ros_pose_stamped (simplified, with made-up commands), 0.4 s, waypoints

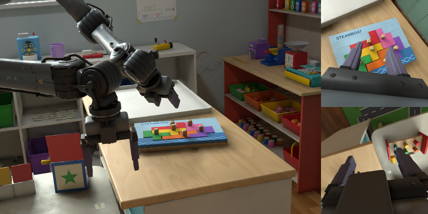R 591 -156 96, 1 4 -100, -83 -56 -3, 94. L 550 223 134, 1 72 -70, 100 -1 0, 53. Base. Camera 1104 -900 522, -43 85 -31, 90 44 -5
right_pose: {position: {x: 0.5905, y: -0.1561, z: 0.0960}, orientation: {x: -0.884, y: 0.466, z: 0.007, w: 0.021}}
right_gripper: {position: 0.0940}
left_pose: {position: {x: 0.5502, y: 0.2232, z: 0.1336}, orientation: {x: -0.653, y: -0.650, z: -0.278, w: 0.274}}
left_gripper: {position: 0.0531}
base: {forward: 0.0000, left: 0.0000, turn_left: 0.000}

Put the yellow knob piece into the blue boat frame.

right_pose: {position: {x: 0.5903, y: -0.1553, z: 0.0955}, orientation: {x: -0.884, y: 0.466, z: 0.007, w: 0.022}}
left_pose: {position: {x: 0.5502, y: 0.2174, z: 0.1576}, orientation: {x: -0.652, y: -0.649, z: -0.279, w: 0.277}}
left_gripper: {position: 0.0939}
base: {forward: -0.0002, left: 0.0003, turn_left: -0.001}
